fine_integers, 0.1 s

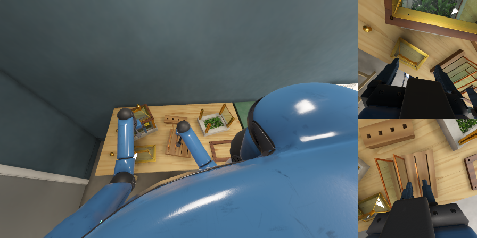R 404 -232 159, 20 -14 -97, -59 -81 0, 27. L 531 50 218, 0 0 -100, 0 -100 0, 94. Base. Camera 92 -32 957, 48 -25 -84, -46 -89 0
40418,-23187,15945,28952,-9454,3581,2698,53136,4950,21788,-31414,0,4,9400,0,0,0

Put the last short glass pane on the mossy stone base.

40356,-23146,12719,28933,-9580,3462,2698,53151,4949,21780,-31414,0,4,9400,-4,6,1
